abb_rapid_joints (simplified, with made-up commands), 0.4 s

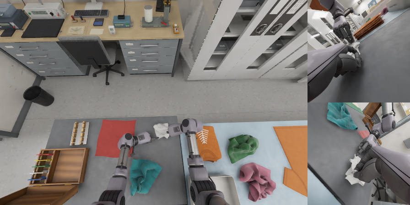R joints 0 -3 87 38 -87 -109, 375 -137 851, 19 9 -98, -24 97 4, 0, tips 15 35 125, 21 50 125, 5 49 126, -12 43 56, -28 40 51. L joints -4 -8 72 57 -62 -100, 339 21 787, 11 -35 -93, -28 89 -37, 0, tips 33 -78 94, 26 -110 121, 5 -40 64, -11 -37 59, -27 -37 55. Torso joints 647. Base. Camera 220 -2 1737, 41 -1 -91, -3 -100 0
T_ROB_R: MoveAbsJ [0.2,-2.7,87.2,38.1,-87.3,-109.4], v10, fine, tool0;
T_ROB_R: g_MoveTo 0.0;
T_ROB_R: Set_thumb [14.9,35.4,124.7];
T_ROB_R: Set_index [20.6,49.9,125.4];
T_ROB_R: Set_middle [5.0,48.8,125.6];
T_ROB_R: Set_ring [-11.8,43.2,55.8];
T_ROB_R: Set_little [-27.7,40.0,50.8];
T_ROB_L: MoveAbsJ [-3.9,-7.9,71.6,56.6,-61.8,-100.2], v10, fine, tool0;
T_ROB_L: g_MoveTo 0.0;
T_ROB_L: Set_thumb [32.8,-78.1,94.2];
T_ROB_L: Set_index [26.5,-110.1,121.2];
T_ROB_L: Set_middle [5.0,-40.4,63.8];
T_ROB_L: Set_ring [-11.2,-37.2,59.0];
T_ROB_L: Set_little [-26.9,-36.5,54.8];
Set_torso [646.8];
Set_base [0.0,0.0,0.0];

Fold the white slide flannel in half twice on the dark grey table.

T_ROB_R: MoveAbsJ [0.2,-3.4,86.2,37.5,-86.5,-110.0], v20, fine, tool0;
T_ROB_R: Set_thumb [17.7,63.3,113.0];
T_ROB_R: Set_index [19.6,34.4,118.3];
T_ROB_R: Set_middle [5.0,37.1,118.2];
T_ROB_R: Set_ring [-11.7,43.2,55.8];
T_ROB_R: Set_little [-27.3,39.3,51.3];
T_ROB_L: MoveAbsJ [-4.0,-8.0,71.5,55.8,-61.6,-100.1], v10, fine, tool0;
T_ROB_L: Set_thumb [33.4,-78.8,94.3];
T_ROB_L: Set_index [25.5,-103.3,123.8];
T_ROB_L: Set_middle [5.0,-40.4,63.7];
T_ROB_L: Set_ring [-11.5,-36.8,59.5];
T_ROB_L: Set_little [-26.7,-36.6,54.7];
Set_base [0.0,0.1,0.0];
